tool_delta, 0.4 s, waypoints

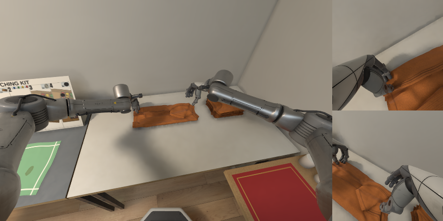R 148 507 577, -26 97 -4, -31 -5 95, 54, tips 13 16 134, 25 86 135, 7 86 135, -11 87 131. L -193 619 594, 17 98 -12, 17 -15 -97, 14, tips 16 -35 135, 25 -66 135, 7 -65 135, -11 -66 132. Base. Head 0 46. Camera 641, 0 72 69, 100 0 0

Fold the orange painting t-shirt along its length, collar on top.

R500499500500500500499t500500500i500499500m500500501r500500500 L499499504501500500499t500500500i500500500m499500501r500500500 B500500501
